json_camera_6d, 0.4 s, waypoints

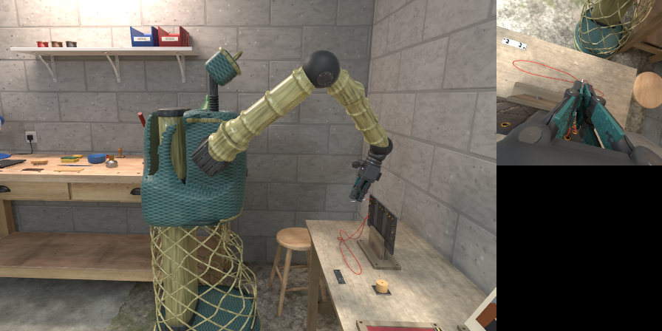R 460 130 1331, -36 91 22, 6 -22 97, 3. Base. Camera 1326, 0 -98 -22
{"arm": {"position": [0.460, 0.130, 1.331], "rotation": [-0.932, -0.361, -0.026, 0.056, -0.217, 0.975], "gripper": 0.003}, "base": [0.000, 0.000, 0.000]}

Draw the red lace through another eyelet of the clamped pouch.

{"arm": {"position": [0.408, 0.118, 1.338], "rotation": [-0.860, -0.511, -0.022, 0.103, -0.215, 0.971], "gripper": 0.000}, "base": [0.000, 0.000, 0.000]}
